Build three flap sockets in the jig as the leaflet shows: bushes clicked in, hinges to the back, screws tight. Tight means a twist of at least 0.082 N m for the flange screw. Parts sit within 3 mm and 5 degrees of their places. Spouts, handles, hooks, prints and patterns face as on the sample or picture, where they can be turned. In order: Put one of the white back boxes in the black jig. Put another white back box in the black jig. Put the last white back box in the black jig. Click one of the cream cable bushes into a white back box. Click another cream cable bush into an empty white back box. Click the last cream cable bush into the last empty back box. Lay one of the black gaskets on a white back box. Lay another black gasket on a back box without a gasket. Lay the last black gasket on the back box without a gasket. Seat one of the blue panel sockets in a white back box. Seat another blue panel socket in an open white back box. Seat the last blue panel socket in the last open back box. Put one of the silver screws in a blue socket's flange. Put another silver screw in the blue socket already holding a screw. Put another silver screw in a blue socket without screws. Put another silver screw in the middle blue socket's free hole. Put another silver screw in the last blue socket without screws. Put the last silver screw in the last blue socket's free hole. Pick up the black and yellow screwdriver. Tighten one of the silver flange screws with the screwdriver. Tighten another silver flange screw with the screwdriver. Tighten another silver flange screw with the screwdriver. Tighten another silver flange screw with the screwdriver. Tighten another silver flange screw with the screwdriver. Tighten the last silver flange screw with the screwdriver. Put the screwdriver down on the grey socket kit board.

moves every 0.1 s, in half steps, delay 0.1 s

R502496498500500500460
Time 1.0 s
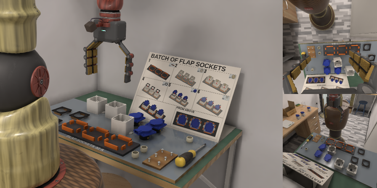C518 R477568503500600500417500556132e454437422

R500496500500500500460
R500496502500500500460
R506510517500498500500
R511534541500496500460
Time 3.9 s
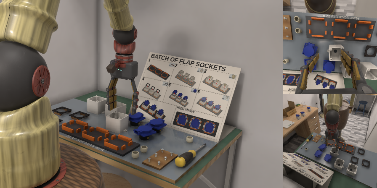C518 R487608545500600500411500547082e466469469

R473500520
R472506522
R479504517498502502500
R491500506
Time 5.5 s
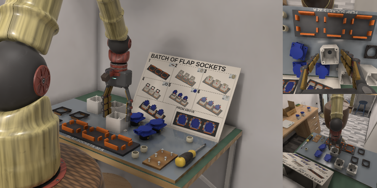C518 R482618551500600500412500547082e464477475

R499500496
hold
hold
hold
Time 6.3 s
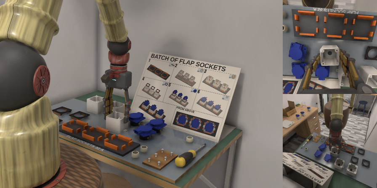C518 R481619550500600499411500547065e464478476

R497468496
R485456495
R472458492
R453462489
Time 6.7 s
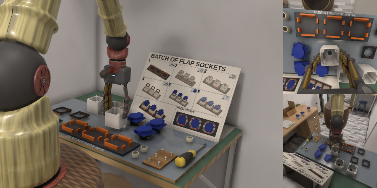C518 R480613550500600500411500546065e463474474

R440470486498502500500
R423480485498504500500
R412488482498506500500
R404492481500506500500
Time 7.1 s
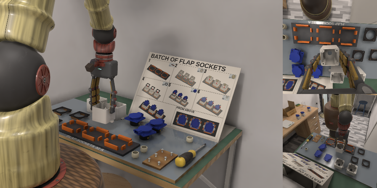C518 R466609548500600499412501548065e457469471

R404492479500508502500
R412496480500508502500
R425500483500508502500
R449506488500506502500
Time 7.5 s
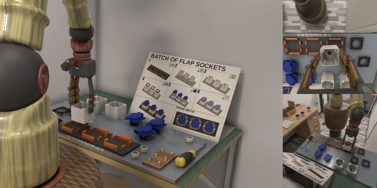C518 R447608544501600500415501553065e447466468

R470508494
R489504496
hold
hold
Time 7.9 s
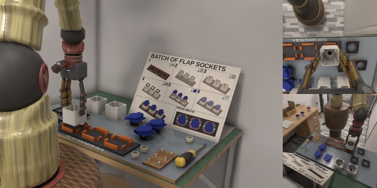C518 R442610544500600500416500554065e443467469

hold
hold
R500506498
R500516500
R502524498498502500500
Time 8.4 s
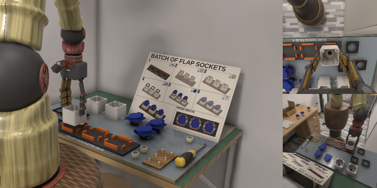C518 R442610544500600500416500554065e443467469

R502522498
R502518498500500500500
R499512496502500500515
R499506496
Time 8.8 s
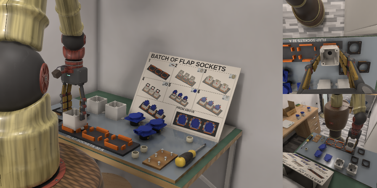C518 R442616544500600499417500555065e443471472

R499500496500500500500
hold
R502496498
hold
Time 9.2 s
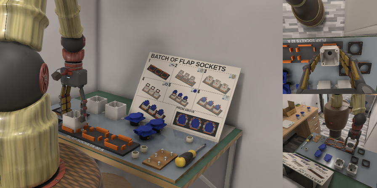C518 R441617544500600499417500555077e443471472

hold
hold
R502478498
R502460500
R508444509
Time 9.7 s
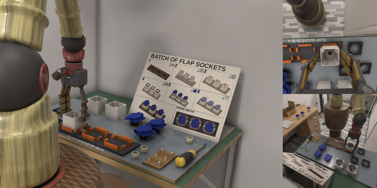C518 R442616544500600499417501555080e443471472

R517442513500500500503
R525448523
R533462532
R542478542
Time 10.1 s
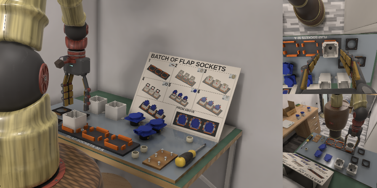C518 R445605547500600499417500555080e445466469

R549490551500500500503
R562500561
R572510569502500500500
R579512577
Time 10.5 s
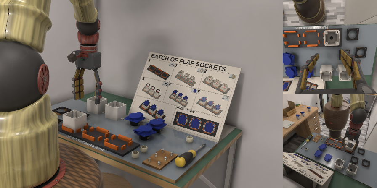C518 R454603557499600499416500555083e450471474

R578514578
R573512575
R566512564
R549506547
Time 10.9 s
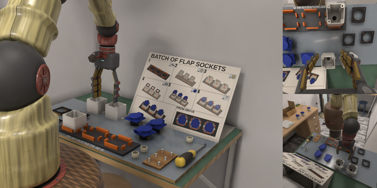C518 R470607574499600499417500555083e458484484

R530502528
R513496512
hold
hold
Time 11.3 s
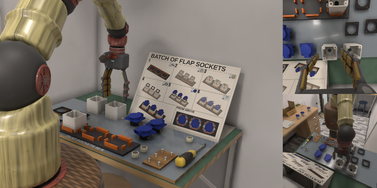C518 R477608581499600499417500555083e462492488

hold
hold
R502508498
R502520498
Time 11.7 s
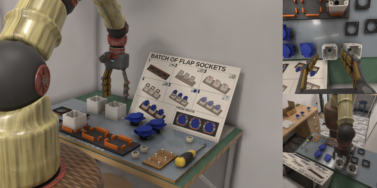C518 R477608581500600499417500555083e462492488

R501536496
R501542496
R501534496
R501520496502502500477
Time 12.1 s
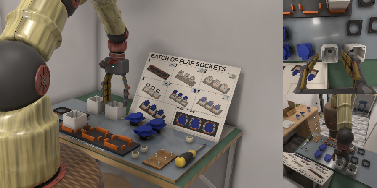C518 R478615581500600499417500555083e462496490

R501508496
R499502496
R500498498
hold
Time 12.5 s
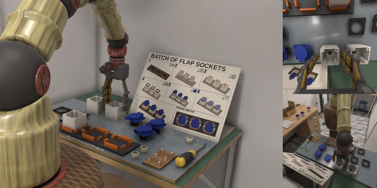C518 R478619581500600500417500556079e462497490

hold
hold
hold
R502496498500500500492
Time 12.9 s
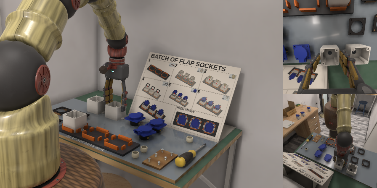C518 R478619581500600500417500556065e462497490

hold
hold
R499490494
R498482488
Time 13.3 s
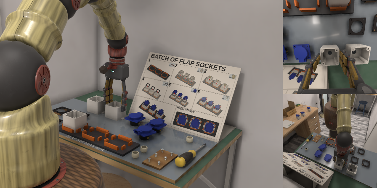C518 R478619581500600500417500556065e462498490

R492476469
R486476444
R479474417
R475472401
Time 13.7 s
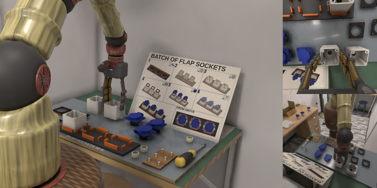C518 R476616576500600500417500556065e461491487

R472472396
R472474396
R472474397
R472474397
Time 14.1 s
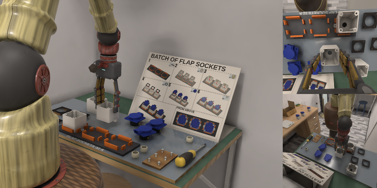C518 R471611556500600501417500556065e458475475

R473474399
R476478405
R482490424
R487506450
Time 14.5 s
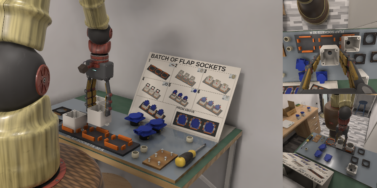C518 R465607536500600501417500556065e455463463

R495518475
R498522490
hold
R500502498
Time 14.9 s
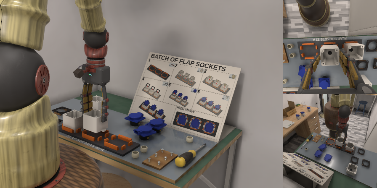C518 R464610529500600500417500556065e454462461

hold
hold
hold
R502504498
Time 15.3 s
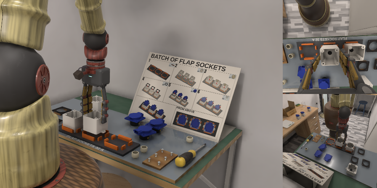C518 R463611529500600500417500556065e454462461

R502514498
R501520496
R499518496
R499516496
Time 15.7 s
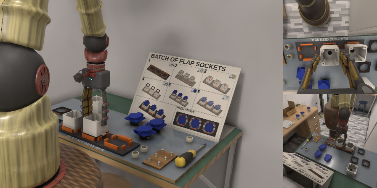C518 R464614529500600500417500556065e455464463

R500512498500500500515
R502506498
hold
hold
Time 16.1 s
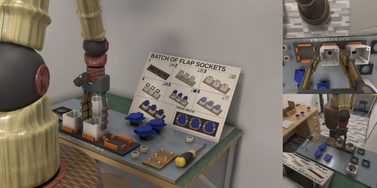C518 R463617529500600499417500556065e455466465

hold
hold
hold
hold
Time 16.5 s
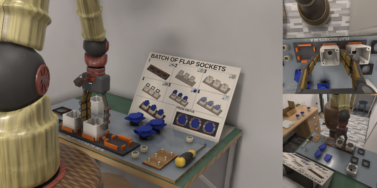C518 R464617529500600499417500556080e455466464

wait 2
R500480498
R500464500
R500448508
R499444515500500500503
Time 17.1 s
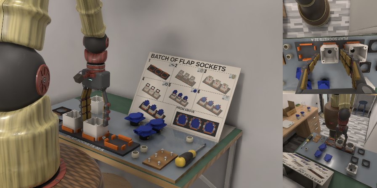C518 R464613530500600500417500556080e455464463

R497448527
R495460536
R494474550
R493482563
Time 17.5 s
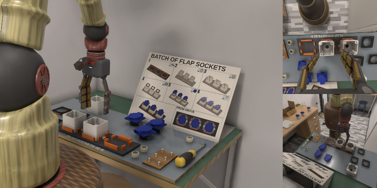C518 R463604536500600500417500556083e454461461

R493492573
R491500584
R489506592
R488508599
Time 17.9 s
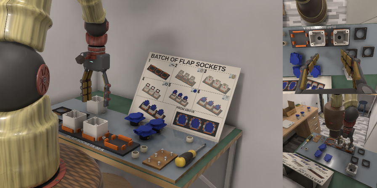C518 R461603552500600499417501556083e453467469

R489508602
R489508602
R489510602
R488510601
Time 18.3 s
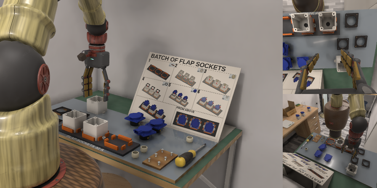C518 R458606574500600498417501556083e452481482

R489508592
R490506582
R494502558
R497500535
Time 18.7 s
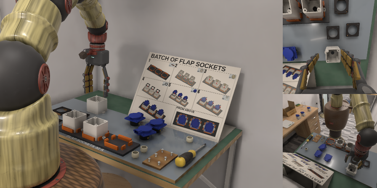C518 R456608593500600498417501556083e451499493

R499496513
hold
hold
hold
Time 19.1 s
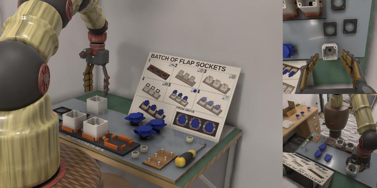C518 R456608596500600499417500556083e450505496

hold
R502508498
R502518498
R501534496
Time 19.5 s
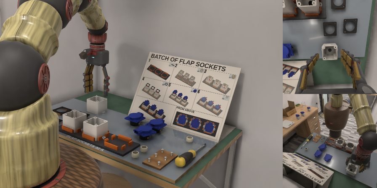C518 R456610596500600499417500556083e450505496

R501540496
R501534494
R499520496502500500477
R499508496
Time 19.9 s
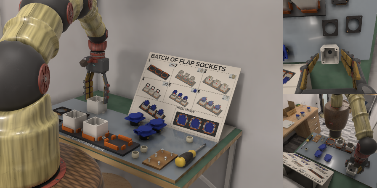C518 R456617596500600499417500556083e451510497

R499504494
hold
hold
hold
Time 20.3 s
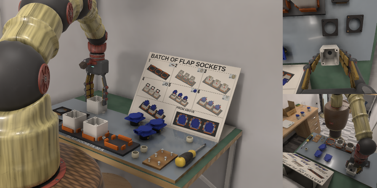C518 R456619596500600500417500556067e450511497

hold
R501496496
R501496496500500500492
hold
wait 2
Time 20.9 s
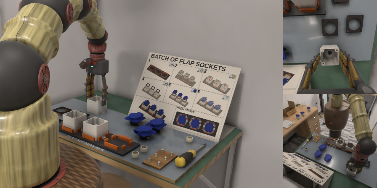C518 R456619596500600500417500556065e451511498

hold
hold
R501496494
hold
hold
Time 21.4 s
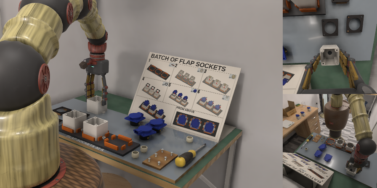C518 R456619596500600500417500556065e451511497

hold
R501478494
R502462489
R507446476
R516446458
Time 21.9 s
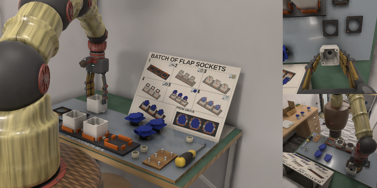C518 R456616595500600500417500556065e451508496

R524450438
R528458421
R533468405
R537472394
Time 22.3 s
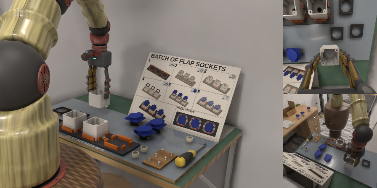C518 R460607584500600501417500556065e453491489

R538474390
R538474390
R540476389
R540476389
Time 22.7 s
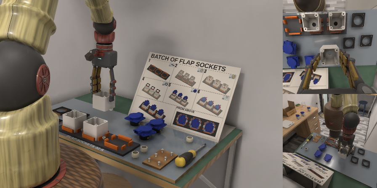C518 R468602563500600501417500556065e456474476

R540474389
R538474390
R537476394
R534480401
